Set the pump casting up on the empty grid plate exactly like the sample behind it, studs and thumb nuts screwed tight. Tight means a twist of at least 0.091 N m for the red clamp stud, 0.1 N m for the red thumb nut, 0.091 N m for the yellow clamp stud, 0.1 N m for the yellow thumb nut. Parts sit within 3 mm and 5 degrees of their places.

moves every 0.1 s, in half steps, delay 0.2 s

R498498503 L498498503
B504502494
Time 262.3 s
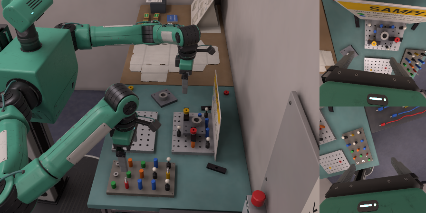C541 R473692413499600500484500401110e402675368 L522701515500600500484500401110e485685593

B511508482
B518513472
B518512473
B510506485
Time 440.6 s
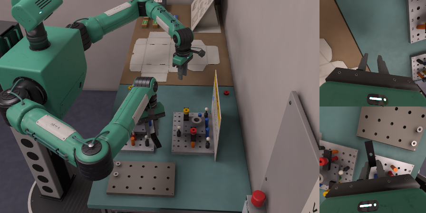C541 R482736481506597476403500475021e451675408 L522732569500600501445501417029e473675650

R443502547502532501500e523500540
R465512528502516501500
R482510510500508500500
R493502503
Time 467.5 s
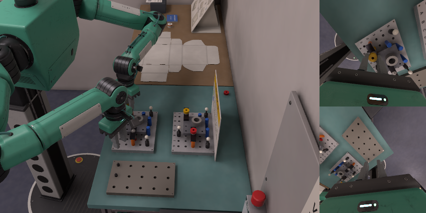C541 R462701433500600500445500417026e397640368 L460735517500600501573501432025e487681606

hold
hold
hold
hold
L500500504
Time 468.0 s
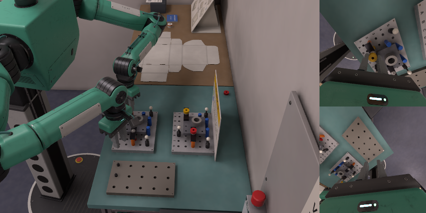C541 R462701433500600500445500417026e397640368 L460735517500600501573501432025e487681606

hold
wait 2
L499500502
L499504502498500499500
L499508502
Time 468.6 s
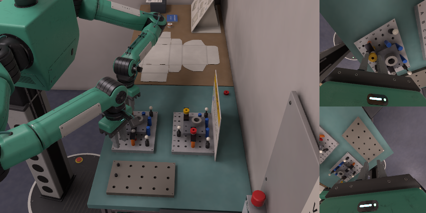C541 R462701433500600500445500417026e397640368 L461736517500600501573501432025e487681607

L498510503e500498500
L499506502
L499502502
hold
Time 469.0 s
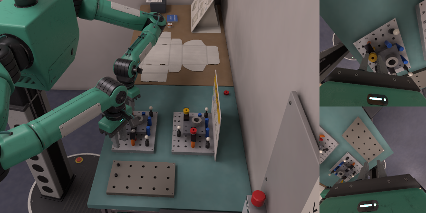C541 R462701433500600500445500417026e397640368 L461738517500600500573500432025e486681607

hold
L499500502500546500500
L497500501500594500500
L497500501498610499500e519458493
L497500501498612499500
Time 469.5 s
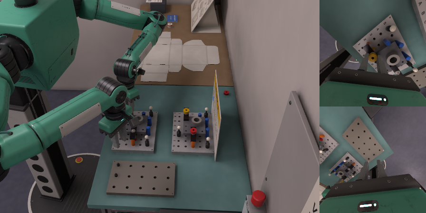C541 R462701434500600500445500417026e397640368 L461738517500600501545500411025e488678606

L497500501500612500500
L497500501500610500500e515460490
L497500501499610502500
L497500501500612500500
